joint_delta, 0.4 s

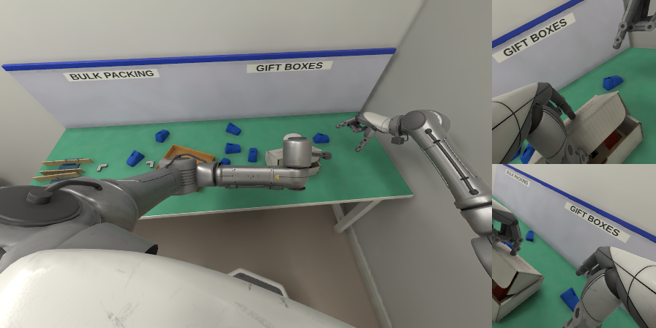R joints 44 38 -33 82 80 -54 -20, 746 -160 158, 3 31 -95, 63 73 27, 67, tips 9 -6 134, 16 108 136, 7 47 80, -11 43 71. L joints 40 20 -63 101 -1 -91 95, 634 8 107, 17 -12 -98, -94 -33 -13, 36, tips 13 -14 134, 17 -86 135, 7 -47 75, -11 -44 67. Torso joints 666. Base. Head 20 54. Camera 125 24 700, 55 20 -81, 34 -94 0

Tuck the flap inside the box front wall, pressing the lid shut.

R500501498503493502506501t500500500i500500500m500500500r500500500 L481498455481401522537482t499492500i500508499m500500500r500500499 B500500500 E499500
